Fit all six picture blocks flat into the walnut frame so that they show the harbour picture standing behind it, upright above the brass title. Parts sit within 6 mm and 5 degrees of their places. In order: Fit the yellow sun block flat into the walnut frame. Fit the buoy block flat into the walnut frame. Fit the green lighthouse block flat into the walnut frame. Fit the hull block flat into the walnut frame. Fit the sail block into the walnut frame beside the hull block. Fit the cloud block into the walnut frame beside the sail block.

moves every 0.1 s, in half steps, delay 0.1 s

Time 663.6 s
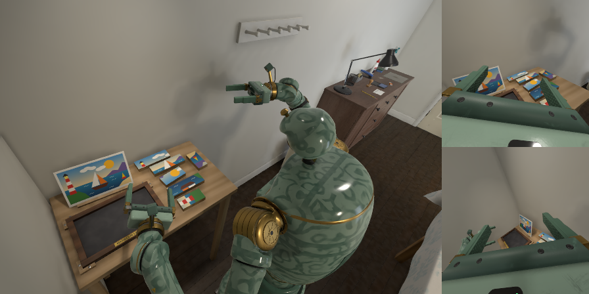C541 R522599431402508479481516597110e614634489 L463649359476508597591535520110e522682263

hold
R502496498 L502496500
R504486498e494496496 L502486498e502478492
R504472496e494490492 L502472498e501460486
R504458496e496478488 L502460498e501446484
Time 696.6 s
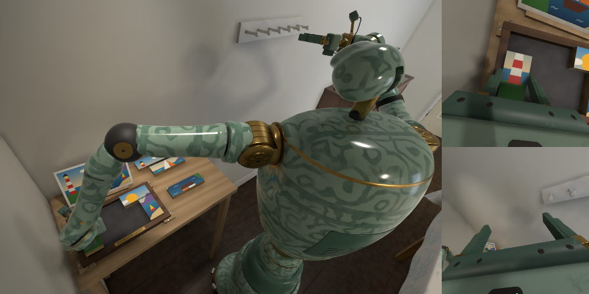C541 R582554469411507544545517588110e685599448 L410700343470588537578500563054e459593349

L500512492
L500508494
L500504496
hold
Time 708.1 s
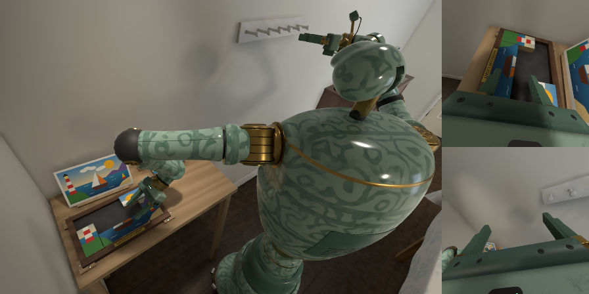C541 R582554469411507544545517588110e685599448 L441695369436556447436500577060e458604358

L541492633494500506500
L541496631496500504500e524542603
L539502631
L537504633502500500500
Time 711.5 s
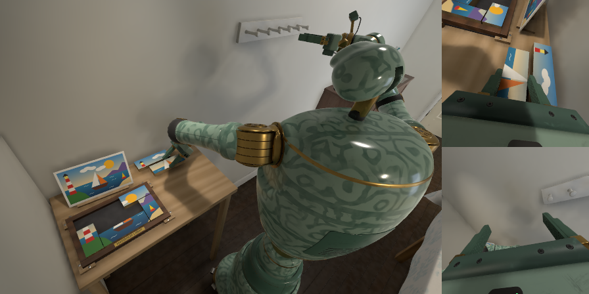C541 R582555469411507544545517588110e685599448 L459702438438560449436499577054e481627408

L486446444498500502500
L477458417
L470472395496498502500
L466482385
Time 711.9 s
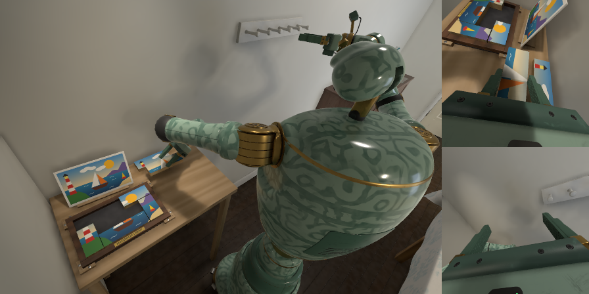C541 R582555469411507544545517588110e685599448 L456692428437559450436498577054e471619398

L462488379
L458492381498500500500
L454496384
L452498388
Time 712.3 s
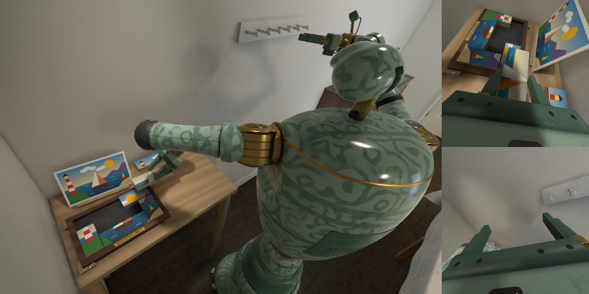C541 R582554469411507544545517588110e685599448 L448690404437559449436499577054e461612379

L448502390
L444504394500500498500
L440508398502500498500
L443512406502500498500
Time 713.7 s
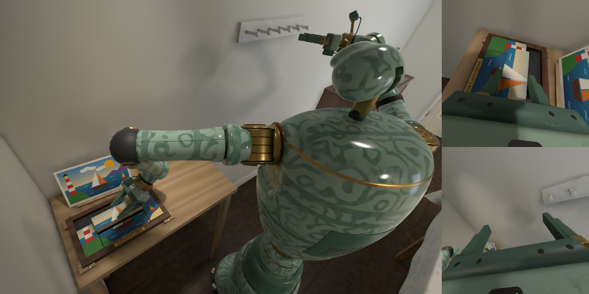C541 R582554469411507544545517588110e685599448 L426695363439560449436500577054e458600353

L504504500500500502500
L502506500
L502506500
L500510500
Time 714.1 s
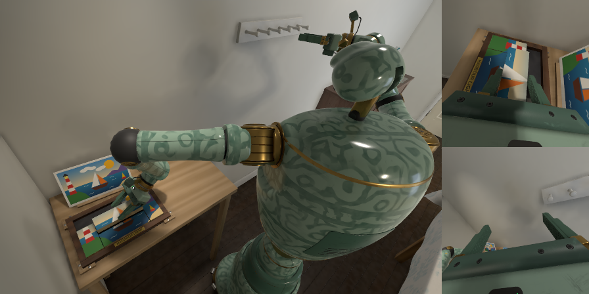C541 R582554469411507544545517588110e685599448 L427696363438560449436499577054e458601354

L502514500
L502516500
L502516498
L500512498
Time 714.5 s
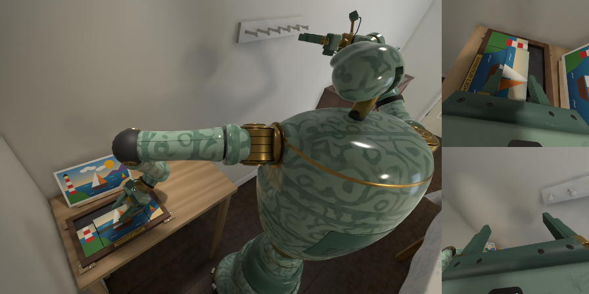C541 R582554469411507544545517588110e685599448 L427699363438560449436499577054e458602355

L502508498
L502504498
L502502498
hold
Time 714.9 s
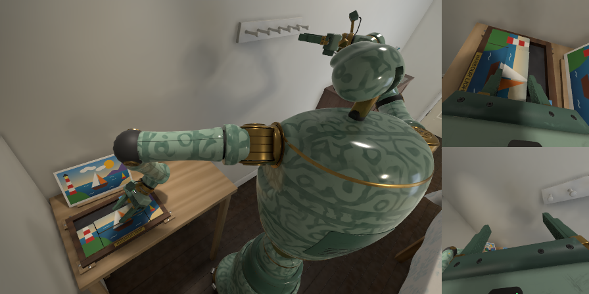C541 R582554469411507544545517588110e685599448 L427701363438560449436499577054e458604357

L500500500
hold
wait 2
L500498498504500494500
L498498498508500490500
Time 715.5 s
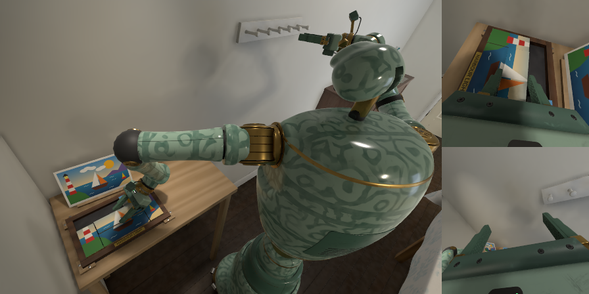C541 R582554469411507544545517588110e685599448 L427701363438560449436499577054e458604357

hold
L500500500502500498516
hold
hold
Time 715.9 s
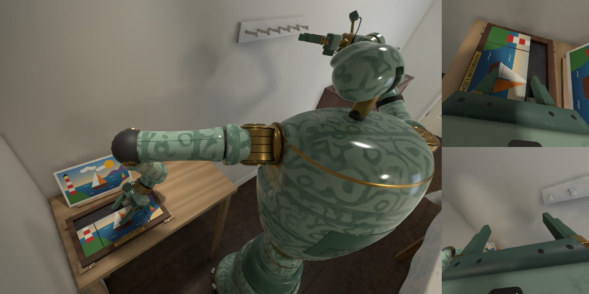C541 R582554469411507544545517588110e685599448 L426701363441564451436499577070e458602355

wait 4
L502492500
L504484504500500500523
L511470522498500502500
L519462541496500506500
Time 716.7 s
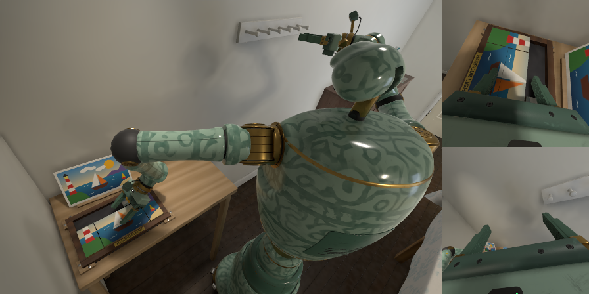C541 R582554469411507544545517588110e685599448 L427699363441564451436500577087e458601354

L530464569492500508500
L537472595492500508500
L540482613494500506500
L538490619e509542586
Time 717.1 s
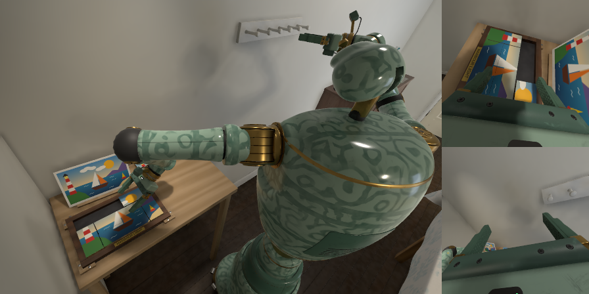C541 R582554469411507544545517588110e685599448 L433693376438560449436500577093e458604359

L534498621500500498500
L528502623504500496500
L526506623506500492500
L522508625508500492500
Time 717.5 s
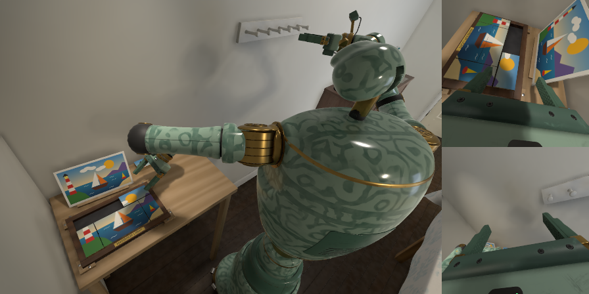C541 R582554469411507544545517588110e685599448 L440692402439560449436500577093e461612376

L522510625510500490500
L520510623512500490500
L518510611512502490500
L515508594510502492500
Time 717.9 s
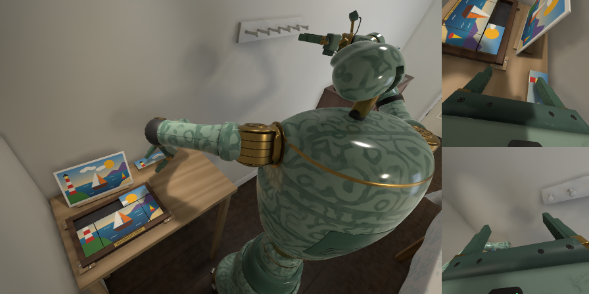C541 R582555469411507544545517588110e685598448 L444694428444567452435500576093e468618393

L510506564508502494500
L503502534
L500502512
hold
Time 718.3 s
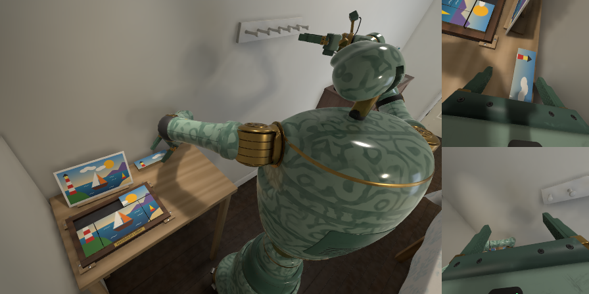C541 R582555469411507544545517588110e685598448 L447695442447572455435500576093e475621403

L500500498
hold
hold
L492506500
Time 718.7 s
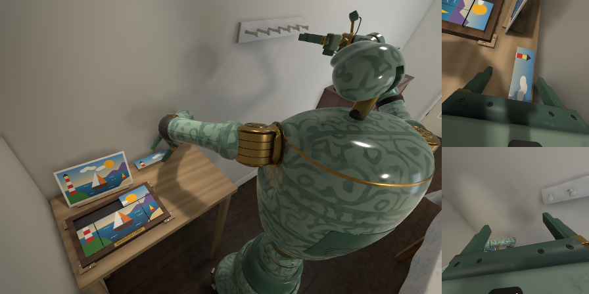C541 R582555469411507544545517588110e685599448 L447695442446572456436499577093e475621403

L486512500
L484520499
L484524495500500502500
L486526491
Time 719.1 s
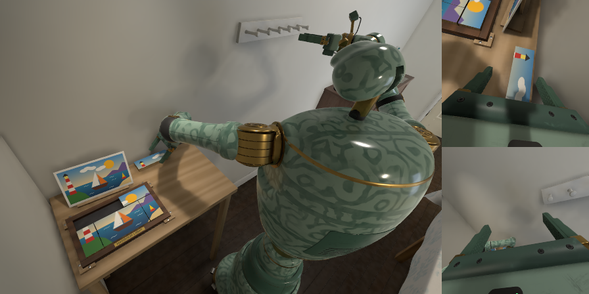C541 R582555469411507544545517588110e685599448 L444698442446572455436500577093e476623404

L488524490
L492518492
L496512494
L498506496
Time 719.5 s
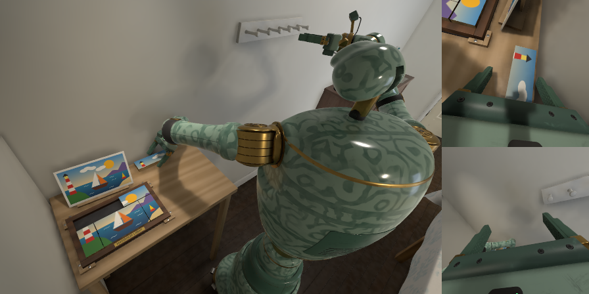C541 R582555469411507544545517588110e685599448 L442703441446571455436499576093e477625404

L498502498500500500460
L498500500500498500460
L500500500500498500460
L502498500500500500460
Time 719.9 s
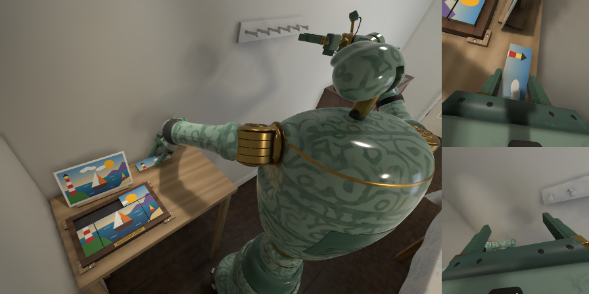C541 R582554469411507544545517588110e685599448 L441704440446571455435499576054e478626404

L502498498500500500490
L500490498500500500490e492488500
L500478496500500500490
L507460486
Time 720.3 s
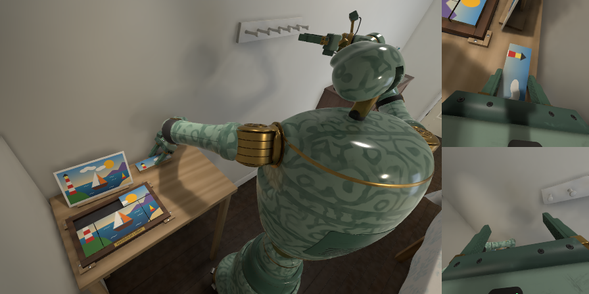C541 R582555469411507544545517588110e685599448 L441703440446571455435499576054e477625404

L517446469
L532448437498500502500
L543460408496500502500
L548474388496498502500
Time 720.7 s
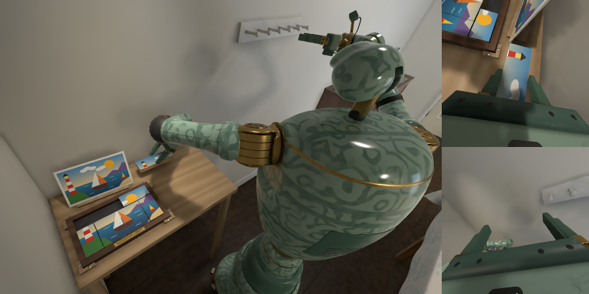C541 R582555469411507544545517588110e685599448 L446693432445571456436498577054e469618396

L546484376494498502500
L531490369
L511492368496498502500
L479494373
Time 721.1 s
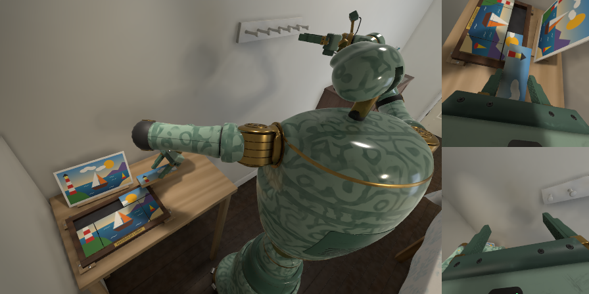C541 R582555469411507544545517588110e685599448 L454690407444569454436499577054e461612379

L454498380
L426502395500500498500
L407504409502500498500
L393504424502500498500
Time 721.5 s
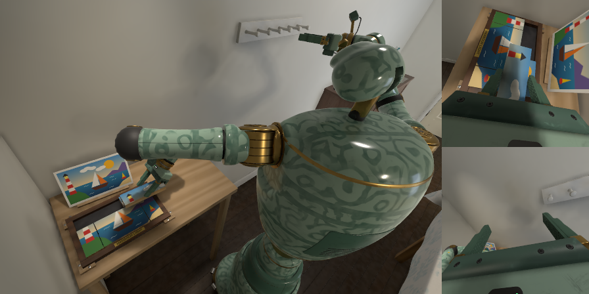C541 R582554469411507544545517588110e685599448 L442690383445569454436500576054e458603360

L388506434502500498500
L384508442504500496500
L388508450
L407512461
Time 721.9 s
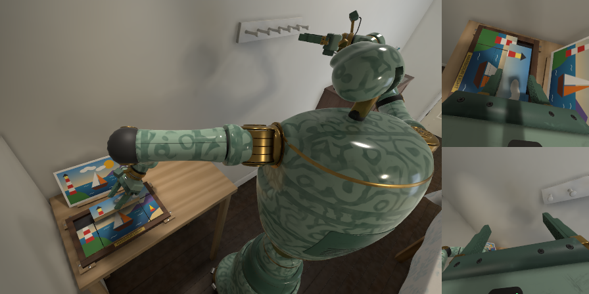C541 R582554469411507544545517588110e685599448 L419692370447571454435500576054e458597350

L433514474502502500500
L466512487
L488508496502500500500
hold
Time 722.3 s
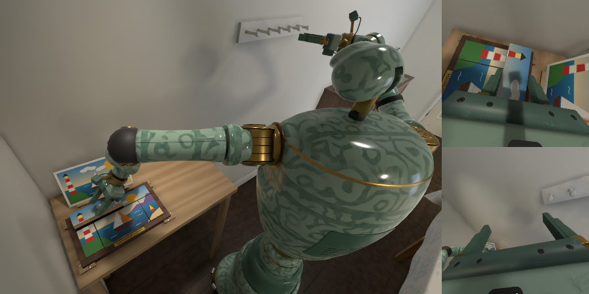C541 R582555469411507544545517588110e685599448 L407694365447572456436500577054e458597350

hold
hold
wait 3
L502502500498498500500
L504506500498498502500
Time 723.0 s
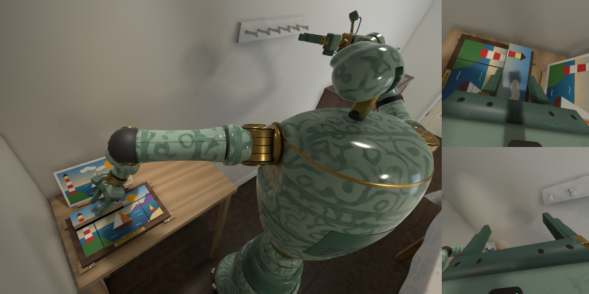C541 R582554469411507544545517588110e685599448 L407695365447572456435499576054e458598351

L502506500
L502506498
L502510498
L500514498
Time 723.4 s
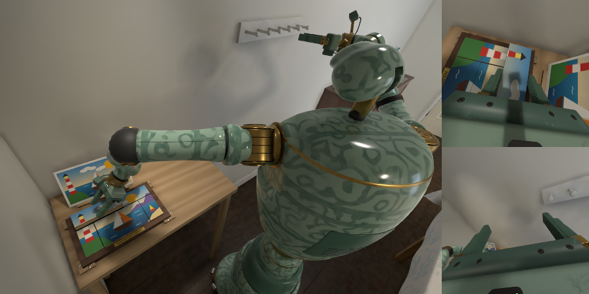C541 R582554469411507544545517588110e685599448 L407697365447571455435499576054e458599352

L500516500
L500516500
L502512500
L502506500
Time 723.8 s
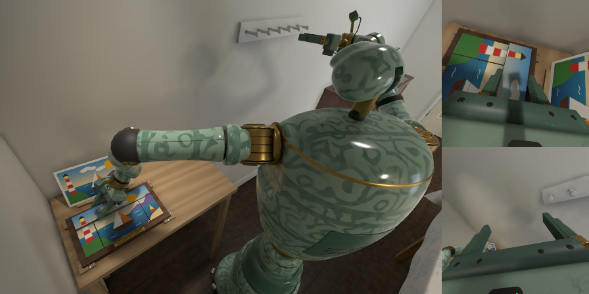C541 R582555469411507544545517588110e685599448 L407700365447571455435500576054e458601354

L500502500
L500502500
hold
hold
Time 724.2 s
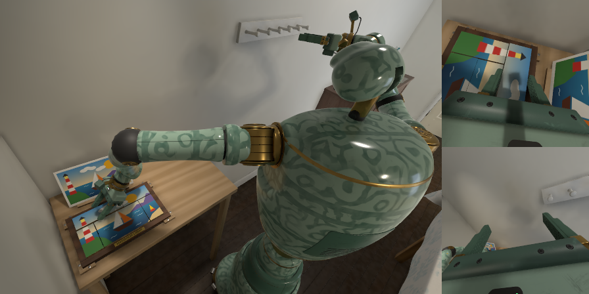C541 R582554469411507544545517588110e685599448 L407701365447571455435499576054e458602355

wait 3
L500500498504500496500
L498500498506500492500
L498498498506500494500
L500498500502500498516
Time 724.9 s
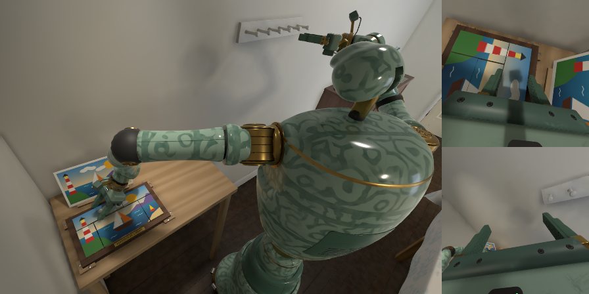C541 R582554469411507544545517588110e685599448 L407701364449574456435500576054e458601354

hold
hold
hold
hold
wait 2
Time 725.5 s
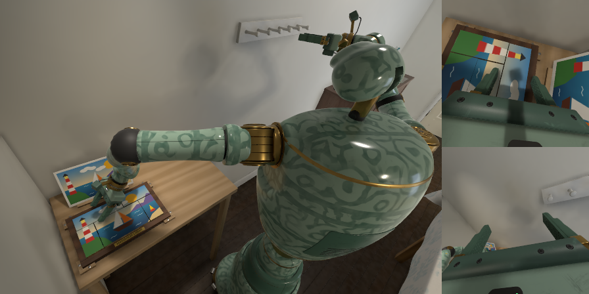C541 R582554469411507544545517588110e685599448 L407701365449575457435500576070e458601354

L500492500
L504482498
L514462498
L528442497e506464452
L548428498e512460438
